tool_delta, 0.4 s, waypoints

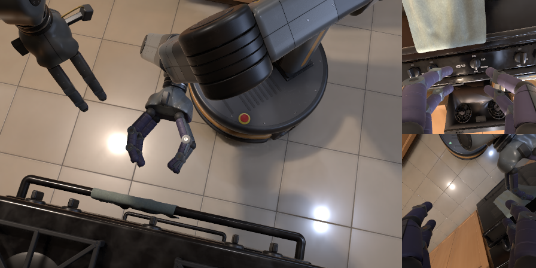R -278 719 345, 0 100 0, 54 0 -84, 151, tips 22 -87 176, 22 87 176, -22 87 176, -22 -87 176. L -105 837 165, -21 0 -98, 96 -17 -21, 69, tips 22 44 176, 22 -44 176, -22 -45 176, -22 45 176. Camera 1666, 0 96 27, 100 0 0

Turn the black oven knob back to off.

done
